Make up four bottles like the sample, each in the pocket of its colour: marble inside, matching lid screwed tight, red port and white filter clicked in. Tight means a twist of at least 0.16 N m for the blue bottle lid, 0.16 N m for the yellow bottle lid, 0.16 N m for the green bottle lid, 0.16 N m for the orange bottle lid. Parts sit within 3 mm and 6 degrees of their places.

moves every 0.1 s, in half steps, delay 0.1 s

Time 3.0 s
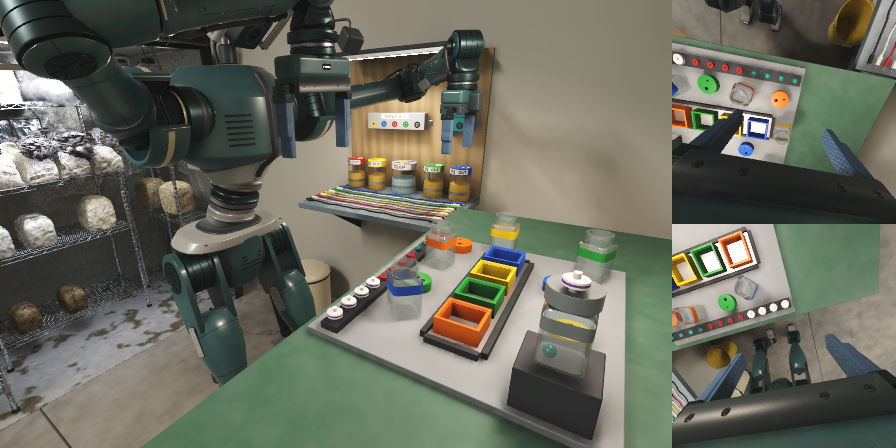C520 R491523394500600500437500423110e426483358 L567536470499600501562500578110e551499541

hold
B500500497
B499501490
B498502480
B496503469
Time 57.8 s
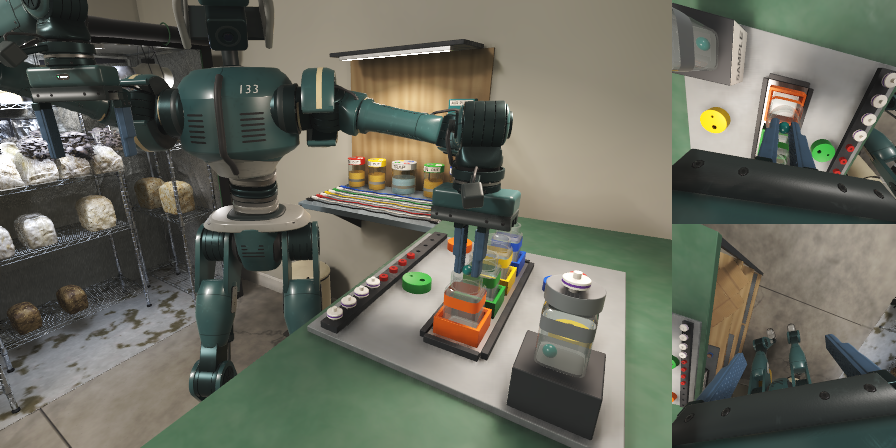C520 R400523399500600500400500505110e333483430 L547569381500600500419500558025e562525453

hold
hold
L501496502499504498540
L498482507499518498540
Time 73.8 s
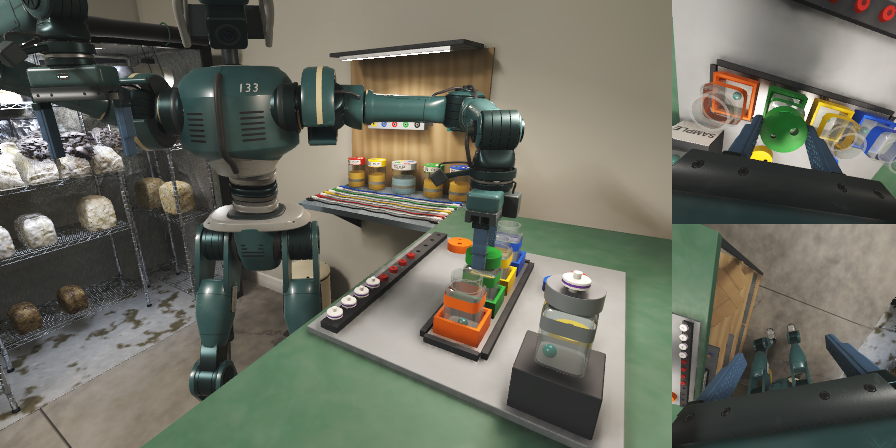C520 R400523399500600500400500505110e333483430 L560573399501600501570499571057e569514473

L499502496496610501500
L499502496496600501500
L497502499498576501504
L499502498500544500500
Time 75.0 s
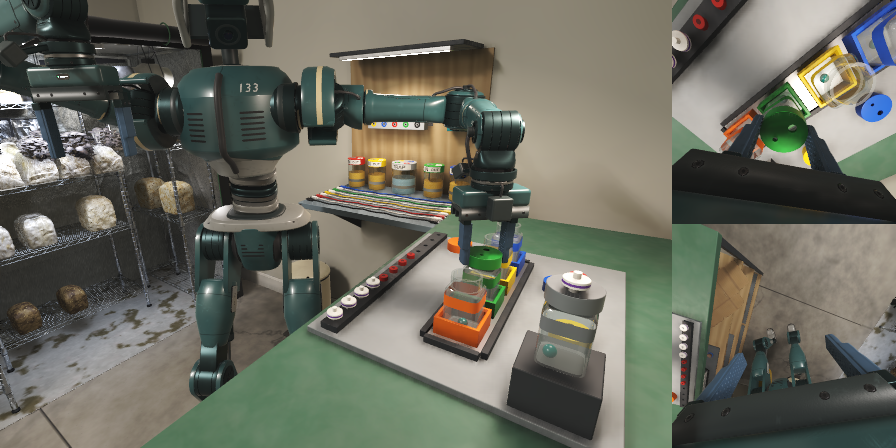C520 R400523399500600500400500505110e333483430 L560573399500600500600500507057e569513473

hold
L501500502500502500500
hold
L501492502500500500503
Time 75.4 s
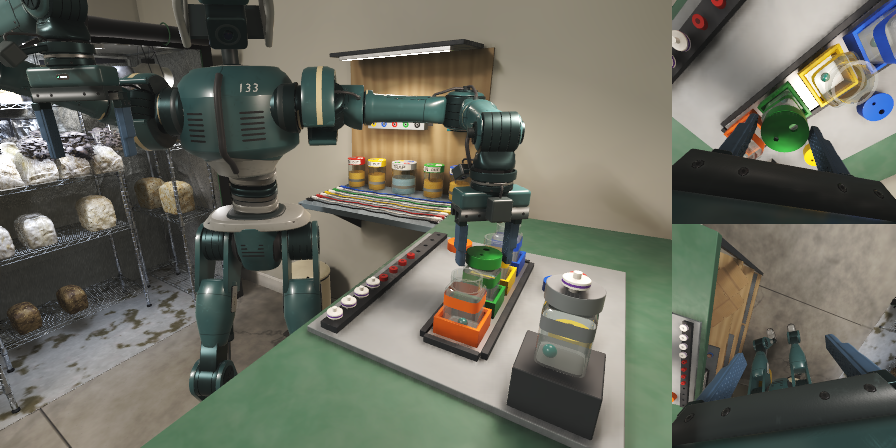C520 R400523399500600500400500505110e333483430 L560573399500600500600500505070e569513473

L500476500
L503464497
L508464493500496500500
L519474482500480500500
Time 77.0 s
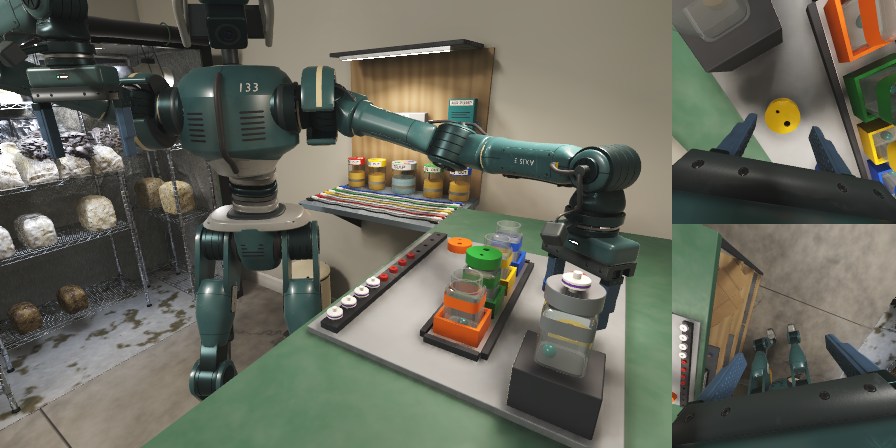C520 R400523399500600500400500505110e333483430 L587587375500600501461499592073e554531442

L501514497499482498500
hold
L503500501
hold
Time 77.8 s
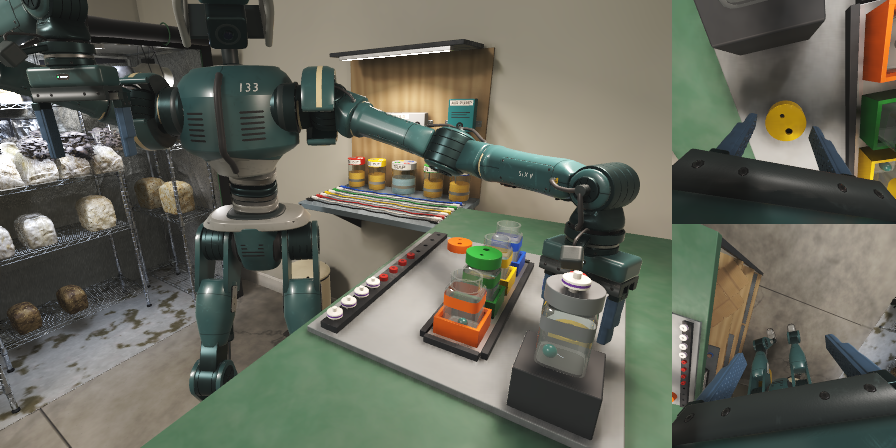C520 R400523399500600500400500505110e333483430 L587592375500600500450500587073e554533442

L501522502
L500510500
L499504498498500501478
hold
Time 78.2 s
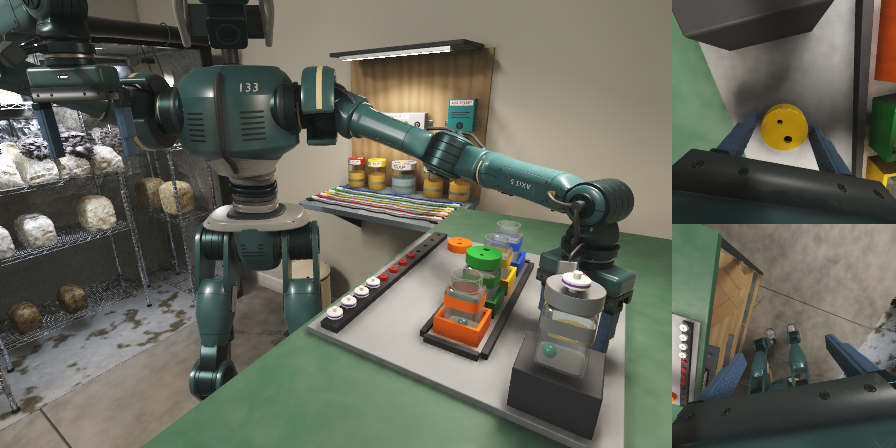C520 R400523399500600500400500505110e333483430 L587595375500600500450500587073e553534442

hold
hold
hold
hold
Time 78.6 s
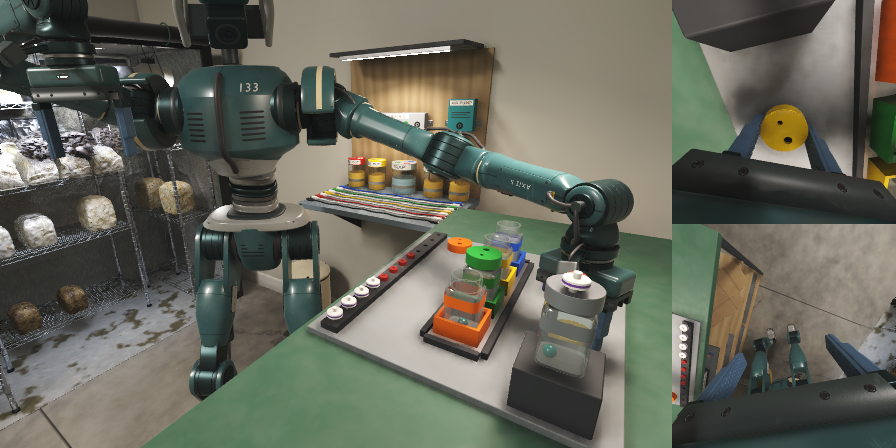C520 R400523399500600500400500505110e333483430 L587596375500600500450500587057e553534442

L501498502500498500500
L501488502500486500500
L499474503500468500500
L497454508501442502500
L496442517501418502500
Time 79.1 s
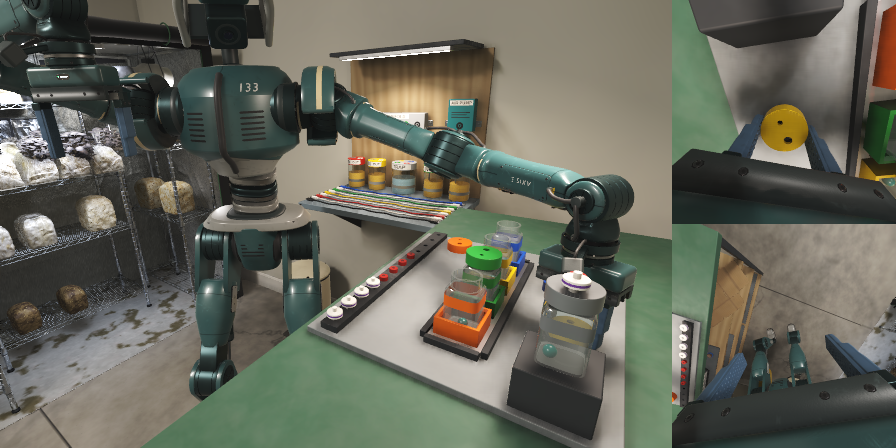C520 R400523399500600500400500505110e333483430 L587591376500600500432500574057e555532444

L492436529501400502500
L487436539501392502500e530490550
L483440550501388502500e532488559
L481446555501386502500
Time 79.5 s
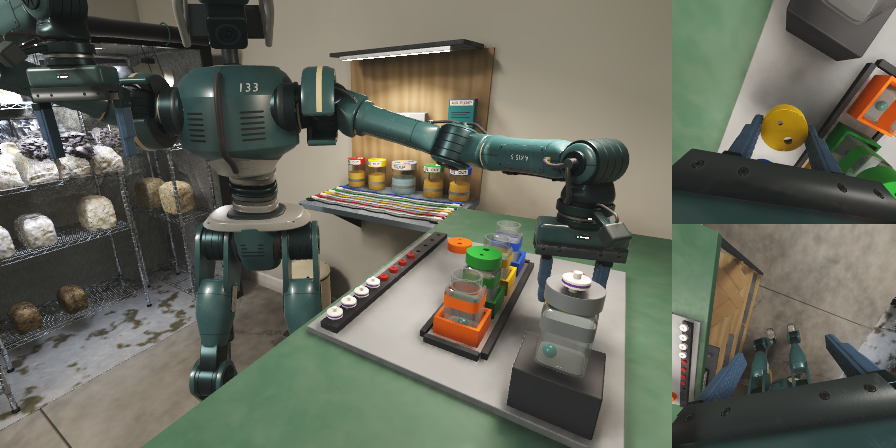C520 R400523399500600500400500505110e333483430 L585579382500600500402500518057e562530454

L480452559501386502500
L480458564501386504500
L479464568501386504500
L478468569501388504500
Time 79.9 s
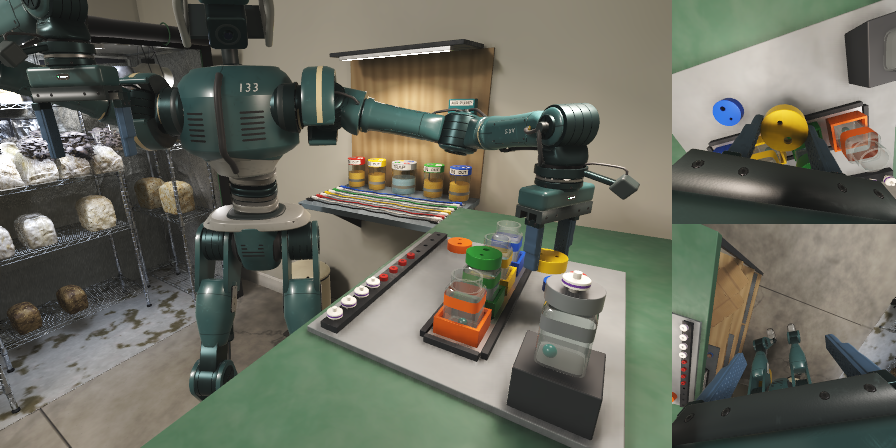C520 R400523399500600500400500505110e333483430 L581569394500600500419500441057e568519470

L475474568501390502500e507338566
L473480569501392502500e489344554
L478490571499394503500e479378551
L482500565499402503500
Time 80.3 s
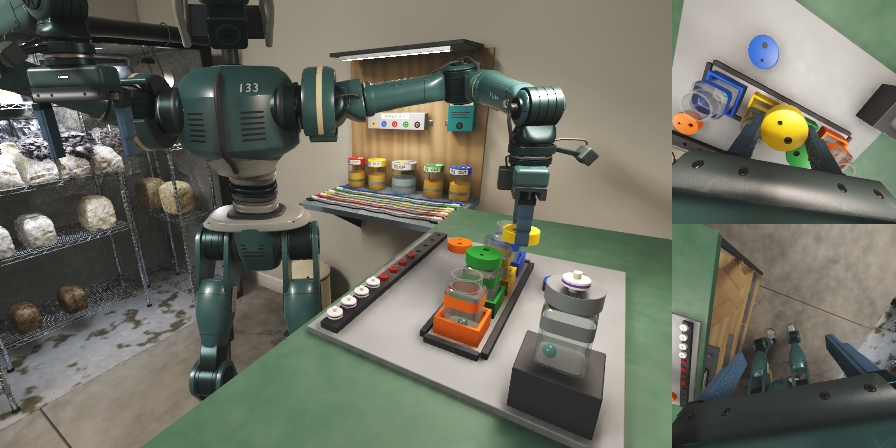C520 R400523399500600500400500505110e333483430 L576564408501600500484501401057e567490482

L487510548501422502500
L491516527501444502500
L496514512501470502500
hold
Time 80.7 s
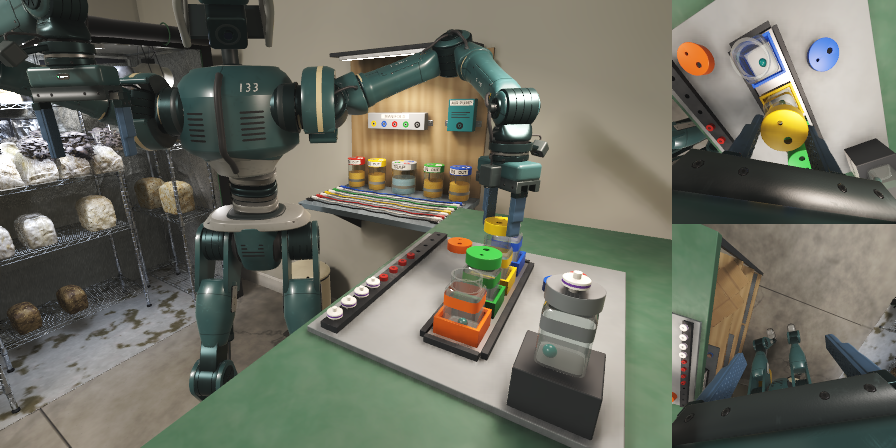C520 R400523399500600500400500505110e333483430 L573566417500600500534500406057e565482486

hold
hold
L499508498
L499516496
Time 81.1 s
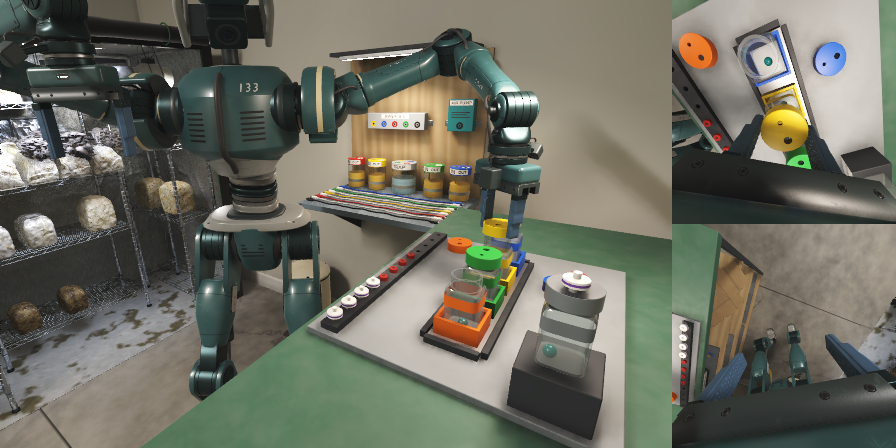C520 R400523399500600500400500505110e333483430 L573567417500600500536500407057e565483486

L499518498
L500514500
L500510500
hold
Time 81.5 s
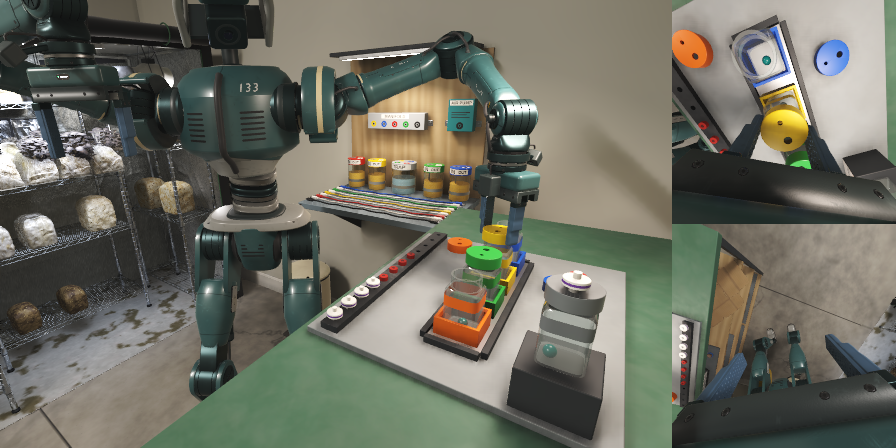C520 R400523399500600500400500505110e333483430 L573570417500600500536500407057e565484485

hold
hold
L500504500
L500510500500506500500
L500510500500532500500
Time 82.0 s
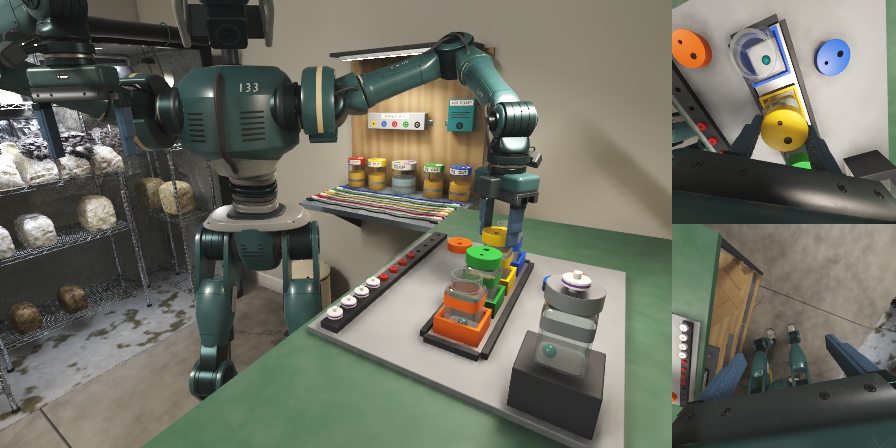C520 R400523399500600500400500505110e333483430 L573571417500600500532500405057e566485485

L500504500499566498500
L500504500497594499500
L500504500498610501500
L500504500498618501500
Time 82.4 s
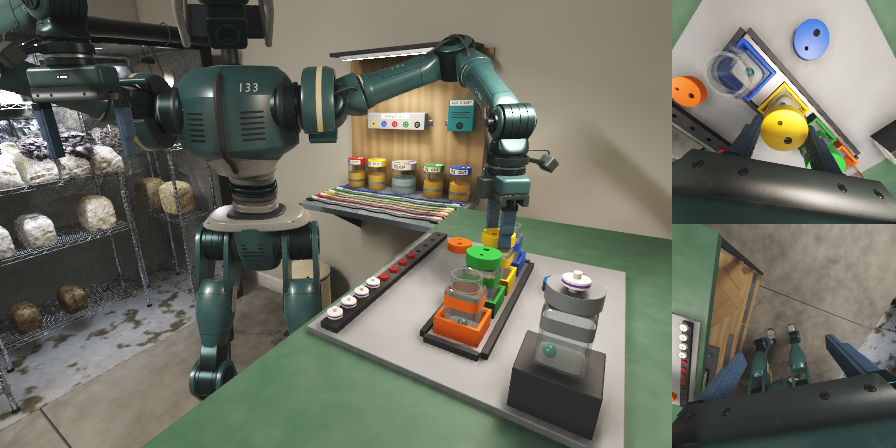C520 R400523399500600500400500505110e333483430 L573571417500600500476500403057e566486485

L499504498498618501500
L499504498500618500500
L499504498500618500500
L497504499498618501500
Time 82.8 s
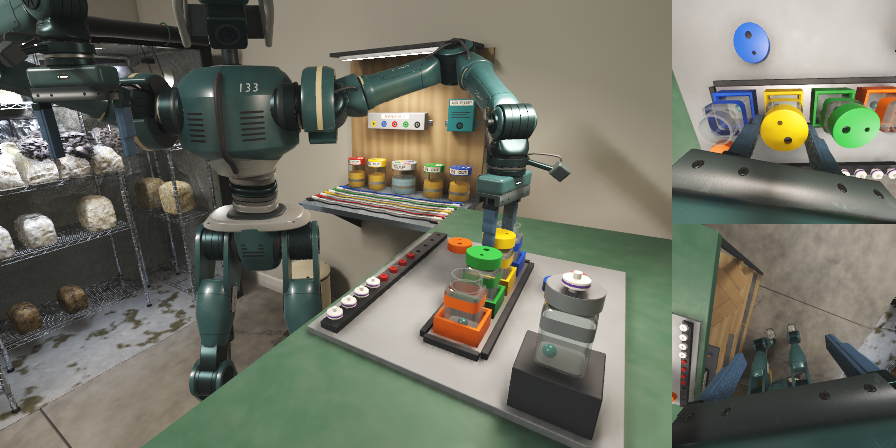C520 R400523399500600500400500505110e333483430 L573571417501600501412501453057e567488486

L497504499498618501500
L497504499498618501500
L497504499499618503500
L497504499501618502500
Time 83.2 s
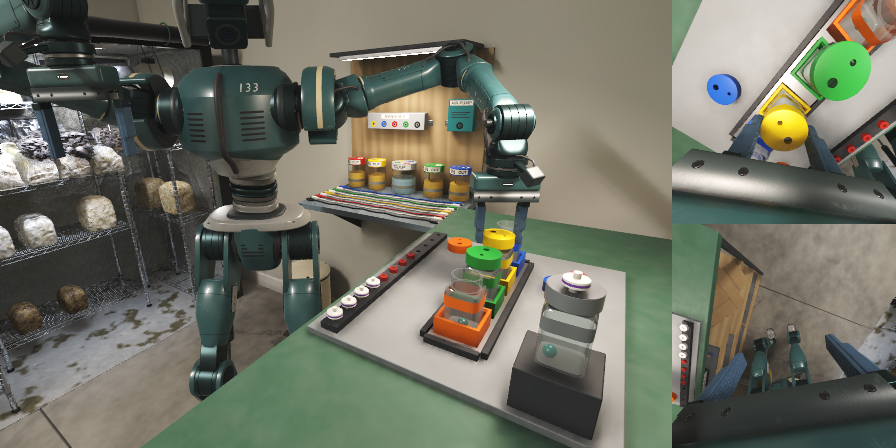C520 R400523399500600500400500505110e333483430 L573572417501600500410501544057e567489487

L497502499501618502500
L497502499501618502500e503514503
L497504499500618500500
L498502501500616500500
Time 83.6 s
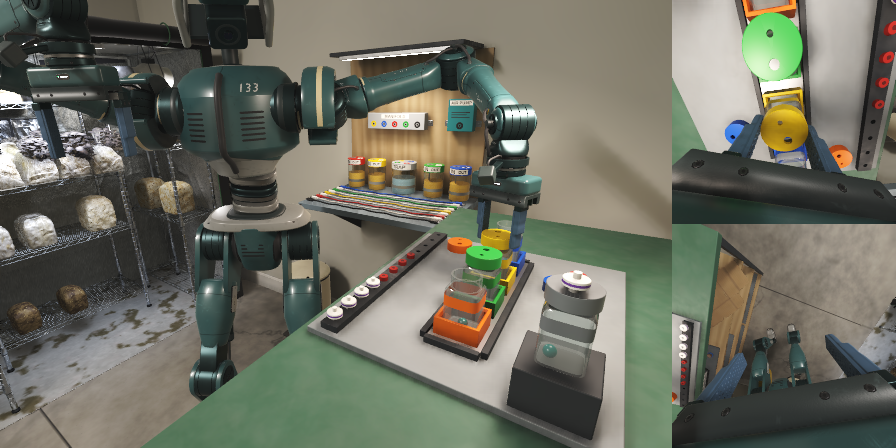C520 R400523399500600500400500505110e333483430 L573572417501600500463500593057e567491487

L498502501500618500500
L500502500500616500500
L500502500500616500500
L500502500499616498500
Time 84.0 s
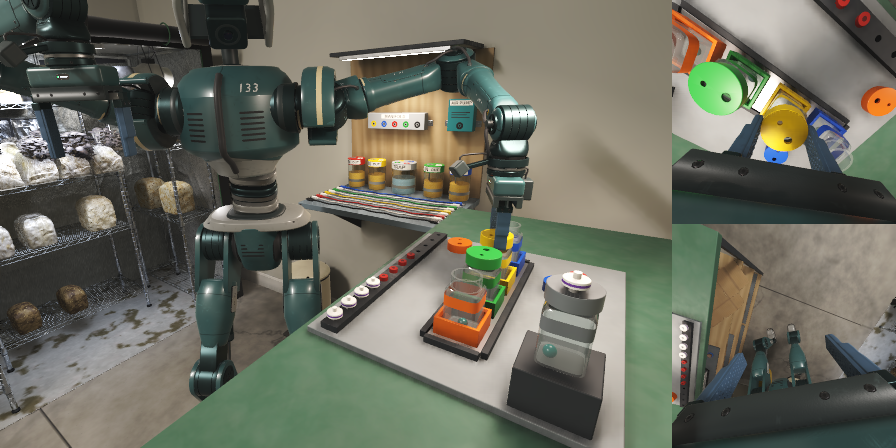C520 R400523399500600500400500505110e333483430 L573572417500600500544500590057e568492488

L500502500499616498500
L500502500499604498500
L502502499500586500500
L502502499500552500500
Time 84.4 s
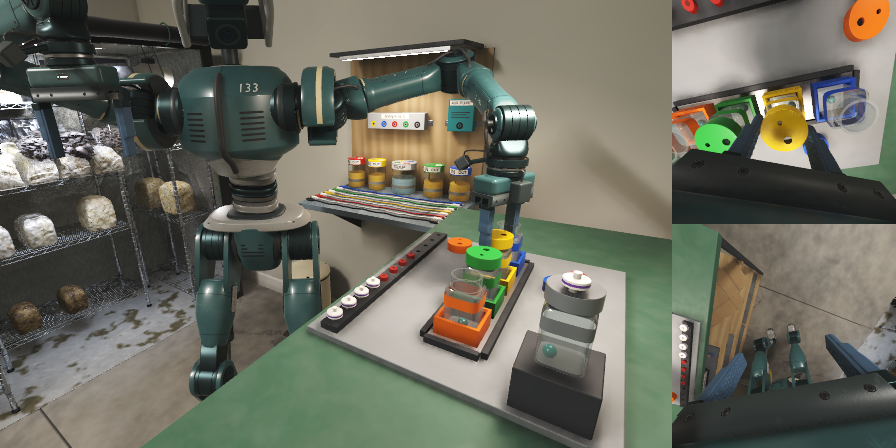C520 R400523399500600500400500505110e333483430 L573572417499600500595501532057e568493488

L500502500499520498500
L500502500499504498500
hold
hold
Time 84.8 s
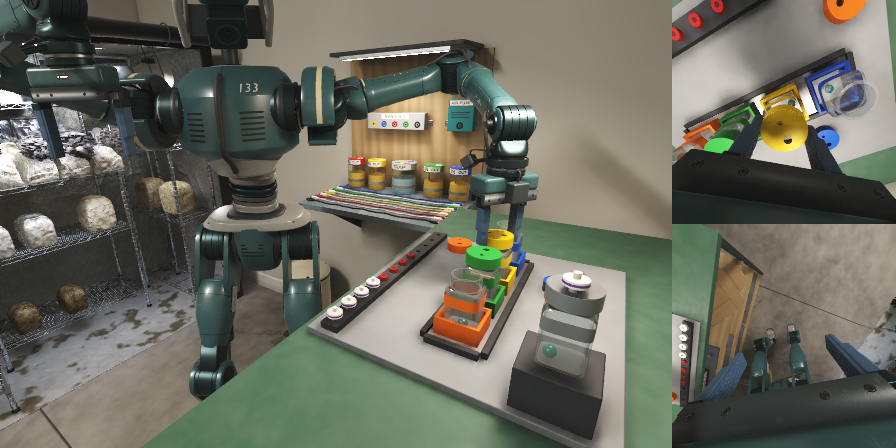C520 R400523399500600500400500505110e333483430 L573572417500600500596500528057e568493488

L500502500500500500513
hold
hold
hold
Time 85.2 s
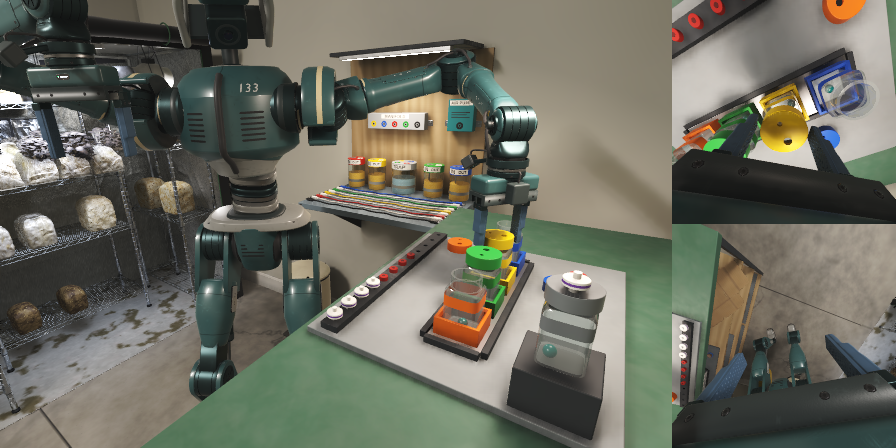C520 R400523399500600500400499505110e333483430 L573572417500600500596500528070e568493488

L500500500500494500500
L502500499500466500500
L502500499500436500500
L500500500500410500500e500500500
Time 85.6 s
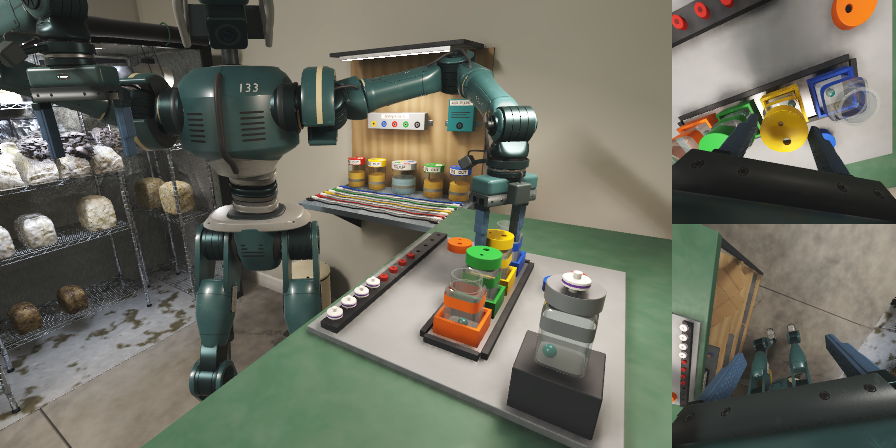C520 R400523399500600500400500505110e333483430 L573572417500600500587500549070e568492487

L498500501500394500500
L500500500501388502500
L500500500501386502500
L500500500500386500500
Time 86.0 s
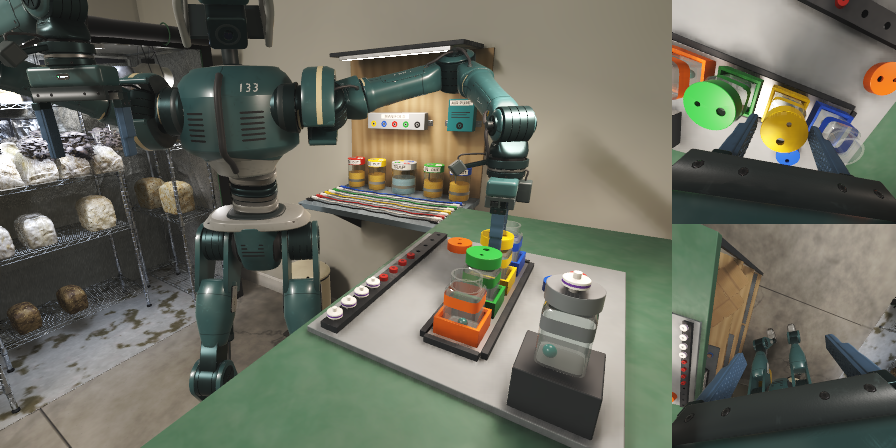C520 R400523399500600500400499505110e333483430 L573572417500600500518500598070e568492487

L500498500500388500500
L501500502500388500500
L502500499501388502500e500500500
L500500500501386502500
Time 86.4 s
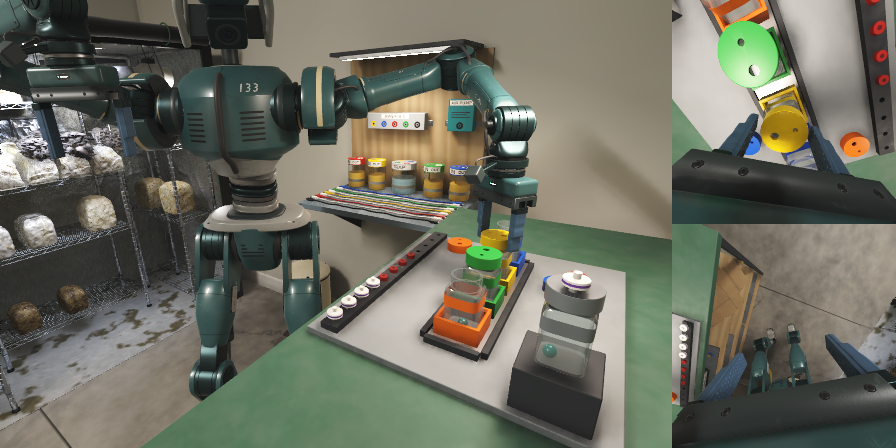C520 R400523399500600500400500505110e333483430 L573572417500600500449500586070e567491487

L500500500501386502500
L500500500500386500500
L500500500500388500500
L500500500500388500500
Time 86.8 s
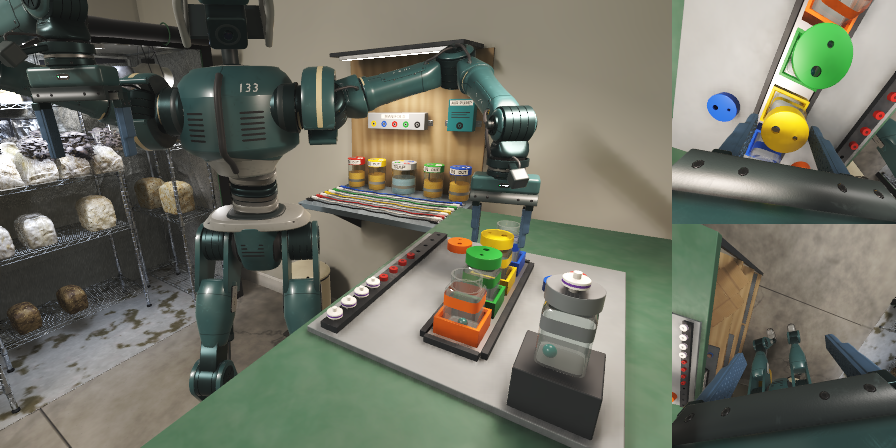C520 R400523399500600500400500505110e333483430 L573572417500600500401500513070e567489487

L500500500501386502500
L500500500501386502500e500500500
L500500500501388502500
L500500500500388500500
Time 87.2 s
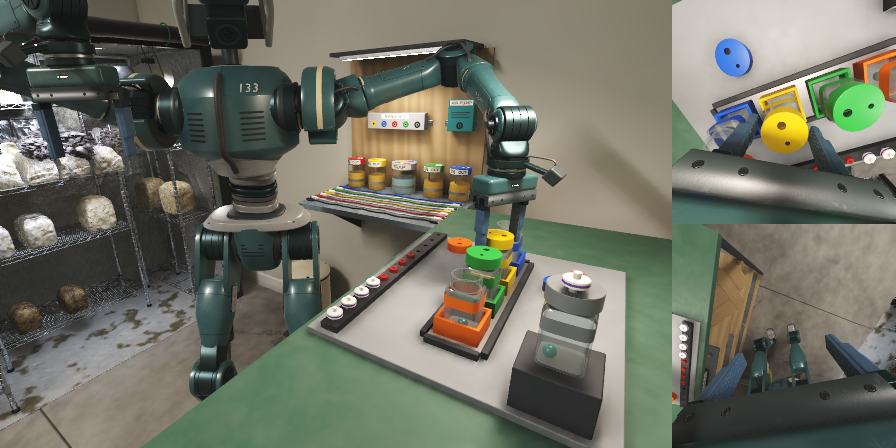C520 R400523399500600500400500505110e333483430 L573572417500600500416500445070e567489486

L500500500500386500500
L498500501501386502500
L500500500501386502500
L500500500501386502500
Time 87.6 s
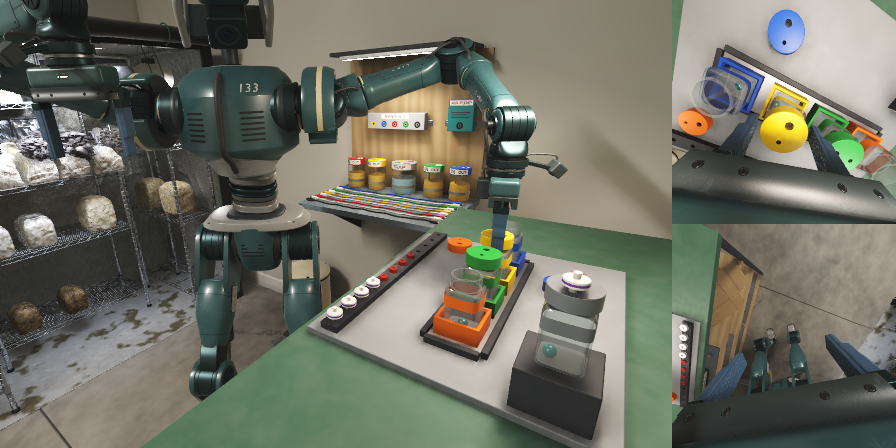C520 R400523399500600500400500505110e333483430 L573572417500600500483500401070e566486485

L500500500501390502500
L500500500501400502500
L500500500502416499482
L500500500502450499500
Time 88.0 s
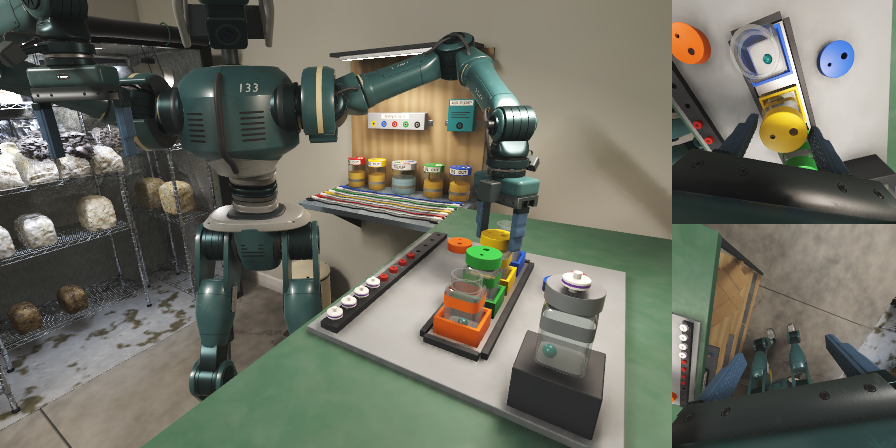C520 R400523399500600500400499505110e333483430 L573572417500600500556500417064e565484484

Le501504504
hold
L500500500500506500500
L500500500500532500500
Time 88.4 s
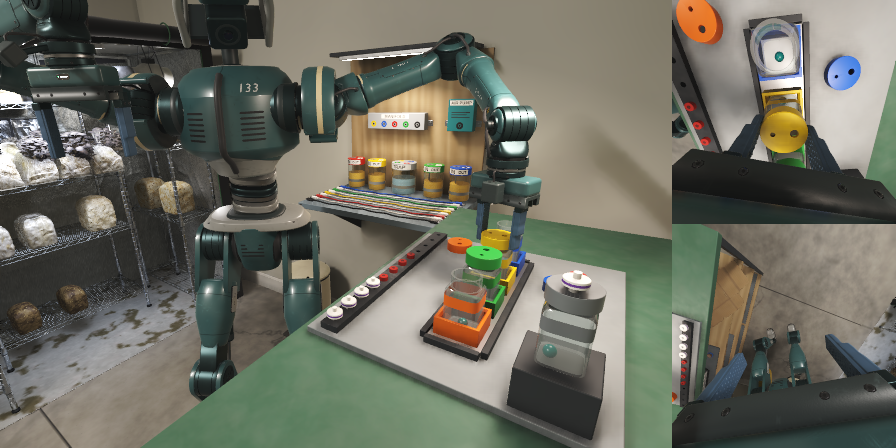C520 R400523399500600500400500505110e333483430 L573572417500600500556500417057e566485484

L500500500500564500500
L500500500498592501500
L500500500498606501500
L497500499499612498500
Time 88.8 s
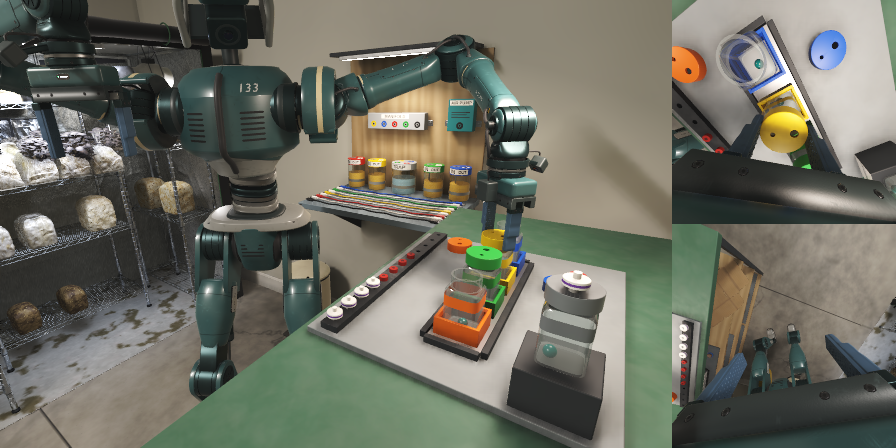C520 R400523399500600500400500505110e333483430 L573572417500600500503500400057e566486485

L497502499499614498500
L499502498498614501500
L500502500498614501500
L499500498498614501500
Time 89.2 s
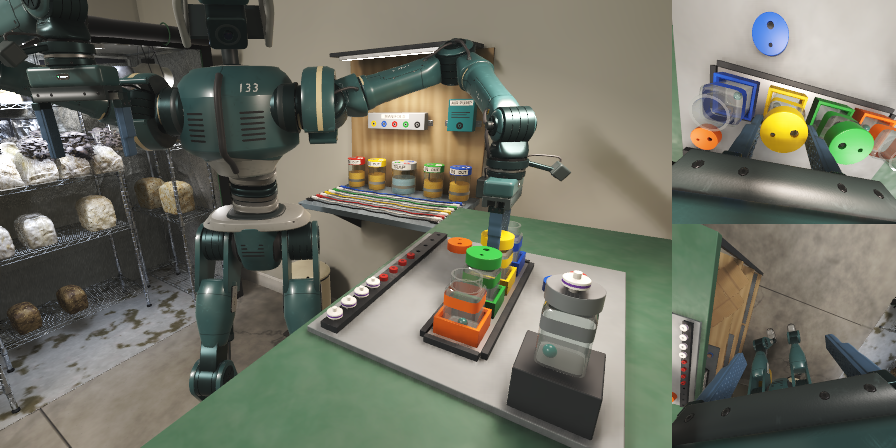C520 R400523399500600500400500505110e333483430 L573572417500600500429500430057e567488486

L499502498497614499500
L499502498497614499500
L500500500499614498500
L500500500500614500500
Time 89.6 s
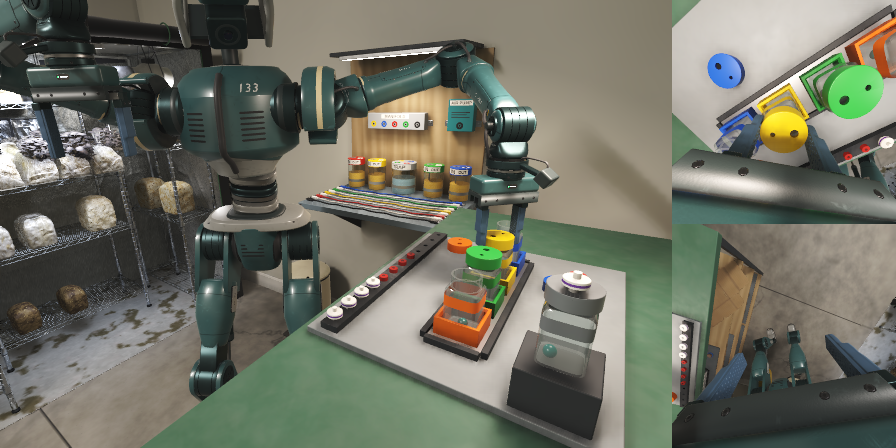C520 R400523399500600500400500505110e333483430 L573572417500600500400500504057e567489486

L500502500500616500500
L500502500498614501500
L500500500497614499500
L499500498499614498500
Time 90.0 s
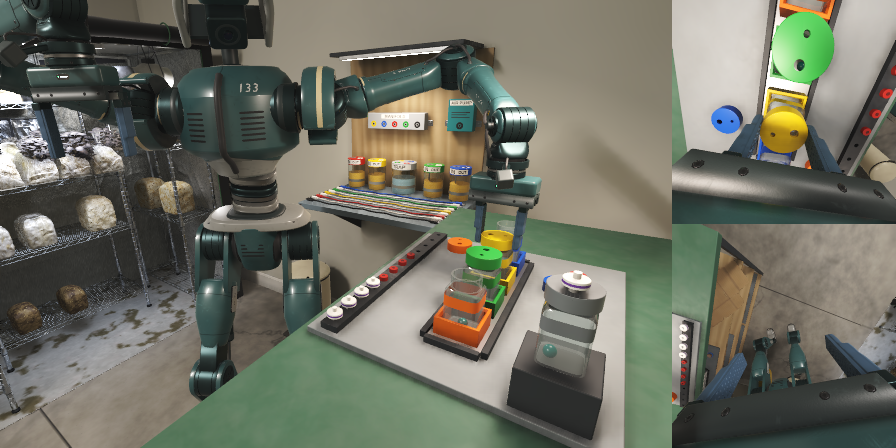C520 R400523399500600500400500505110e333483430 L573573417500600500443500582057e567490487

L499502498499614498500e503512503
L499502498498614501500
L499502498498614501500
L499502498497614499500
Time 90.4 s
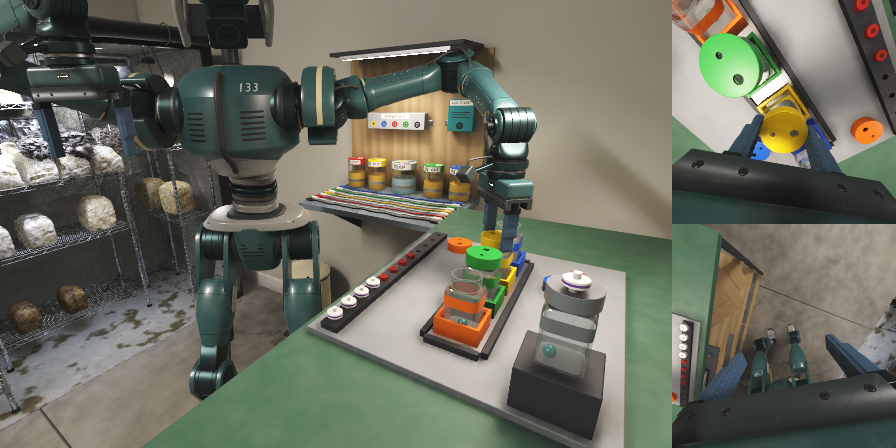C520 R400523399500600500400500505110e333483430 L573573417500600501520499598057e568492487

L499502498497616499500
L499502498498614501500
L499502498498612501500
L499502498498602501500
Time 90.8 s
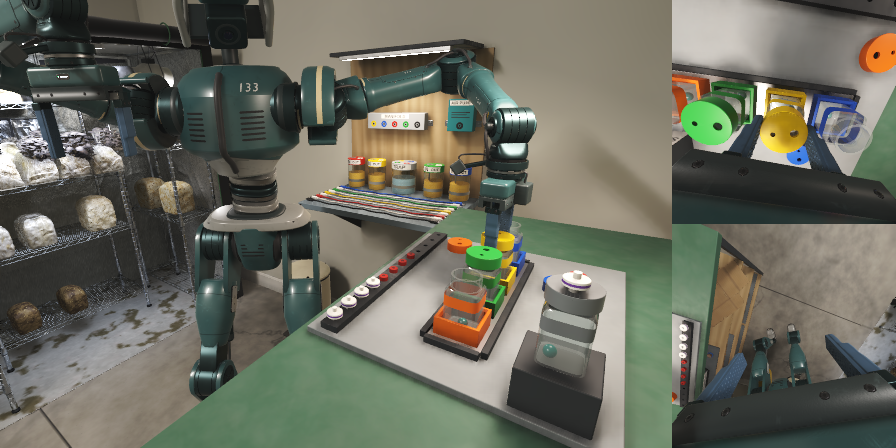C520 R400523399500600500400500505110e333483430 L573573417500600501584499554058e568493487

L499502498498586501500
L499500498498556501500
hold
L499500498498508501494
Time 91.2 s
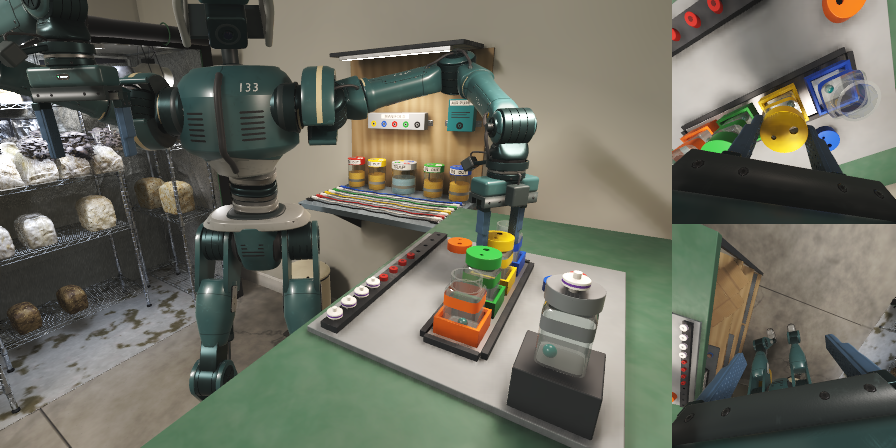C520 R400523399500600500400500505110e333483430 L573573417500600500596500526057e568493487

hold
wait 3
L499500498500504500513
hold
hold
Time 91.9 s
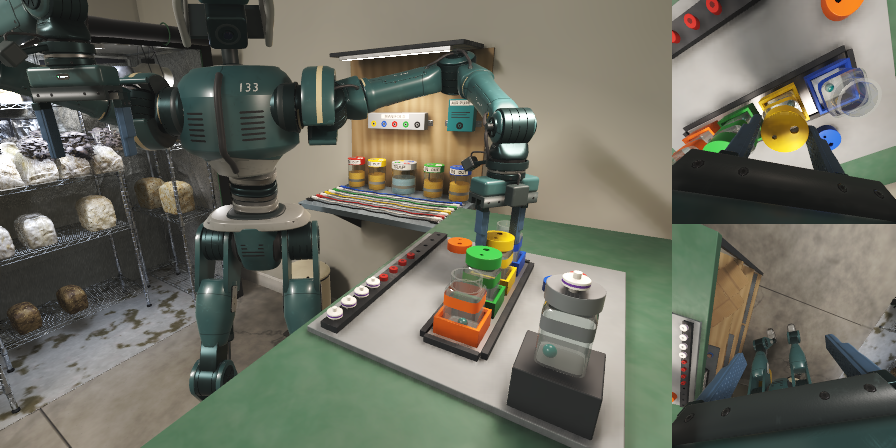C520 R400523399500600500400500505110e333483430 L573573417500600500597500525070e568493487

L501500502
L501492502500500500503
L501476502
L502466499
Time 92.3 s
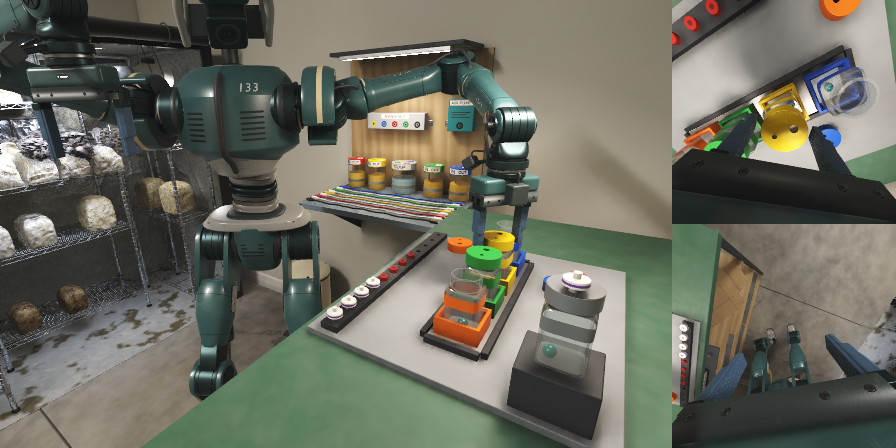C520 R400523399500600500400499505110e333483430 L573570417500600500597500525073e568492488

L508464499500498500500
L528470495500484500500
L554482490500462500500
L578500485500440500500
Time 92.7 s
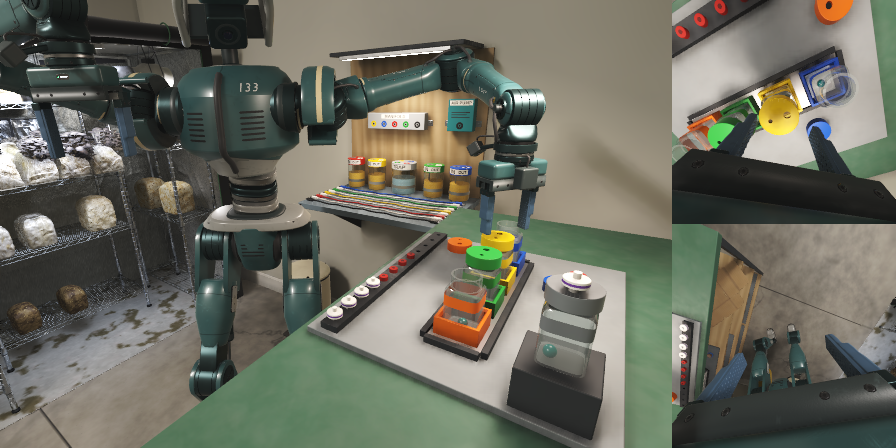C520 R400523399500600500400500505110e333483430 L581565415500600500591500542073e568492488

L594516482500424500500
L596538482500416500500
L586560483500416500500
L566578487500418500500
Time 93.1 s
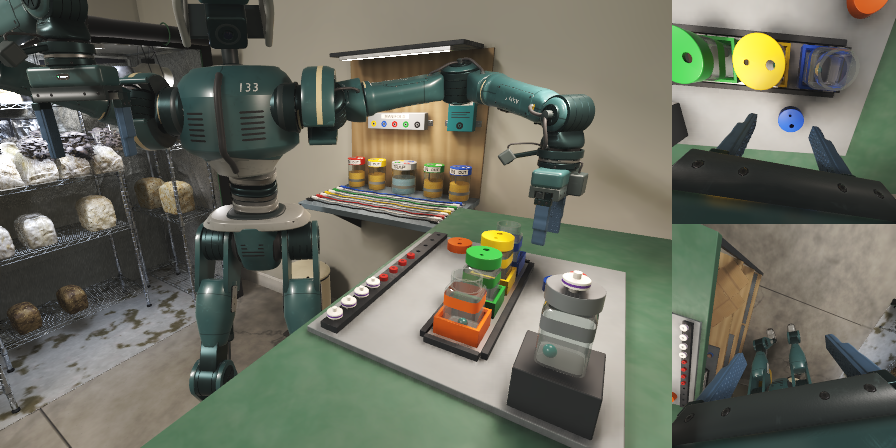C520 R400523399500600500400500505110e333483430 L599574412500600500552500586073e569502480

L542588492500424500500
L520580496500436500500
L507560497499452498500
L502536499499472498500
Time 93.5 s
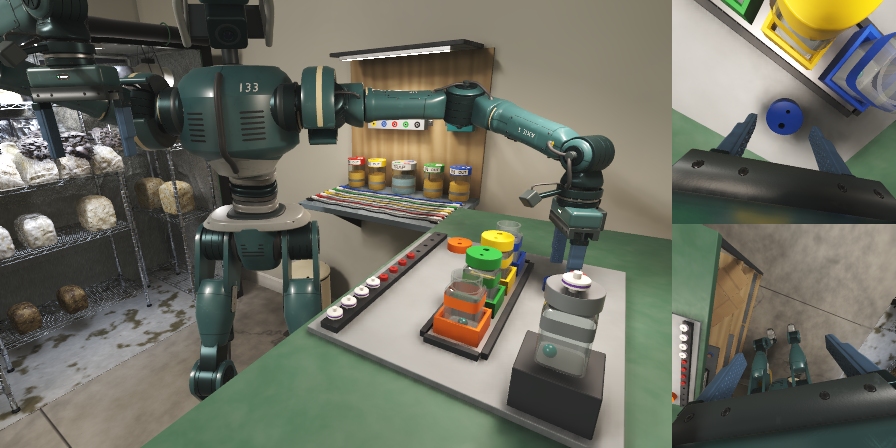C520 R401523399500600500400500505110e333483430 L603587411500600500515500599073e569512475

L500516500500488500500
hold
hold
L500514500
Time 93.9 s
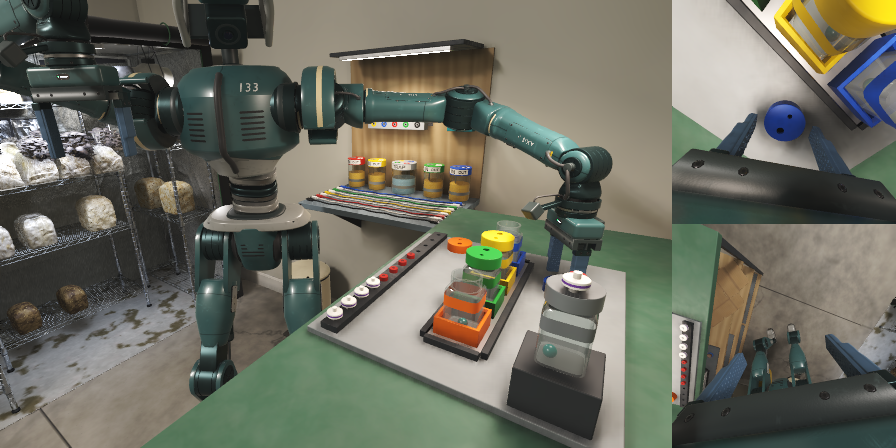C520 R400523399500600500400500505110e333483430 L603590411500600500509500600073e569513474

L501528502
L501532502
L500520500
L500510500
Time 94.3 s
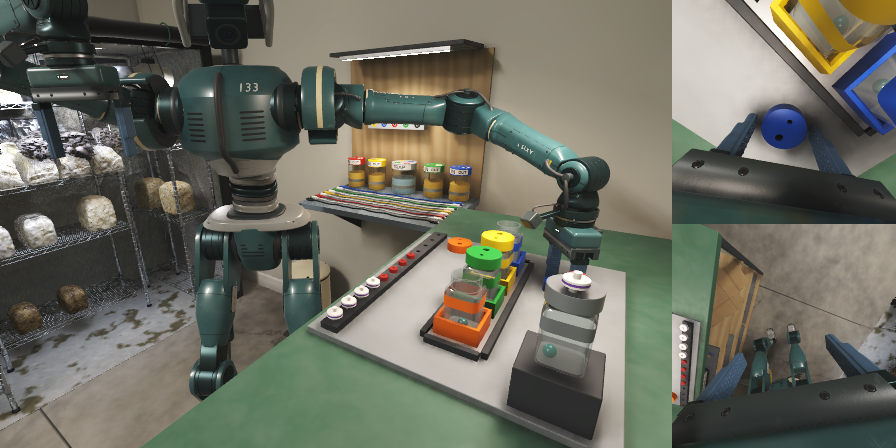C520 R400523399500600500400500505110e333483430 L603595412500600500510500600073e569515473

L500504500499500498479
hold
L500500500500500500500
hold
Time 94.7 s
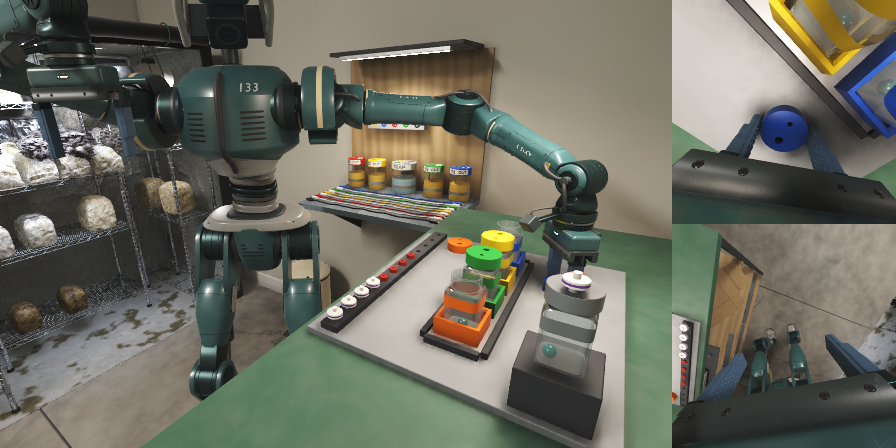C520 R400523399500600500400500505110e333483430 L603595412500600500510500600057e569515473

hold
hold
L500498500500496500495
L500488500500480500500
L500476500500460500500
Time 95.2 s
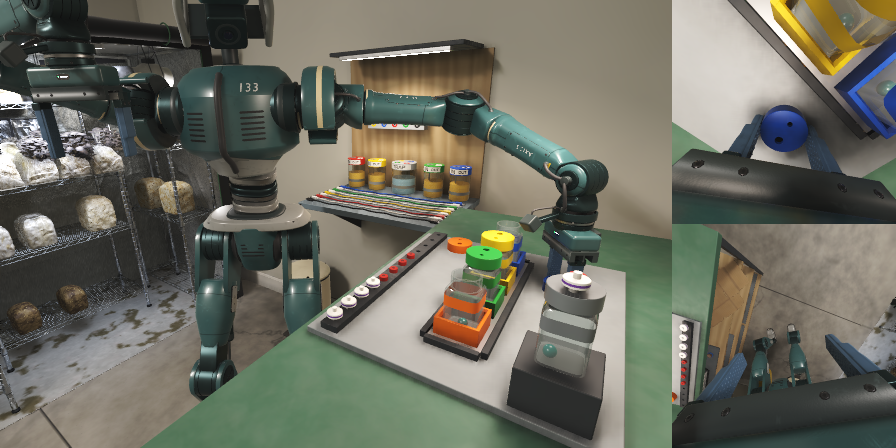C520 R400523399499600500400499505110e333483430 L603595412500600500504500600057e569515474

L500464500500434500500
L500456500501412502500
L500450500501396502500
L500446500501386502500
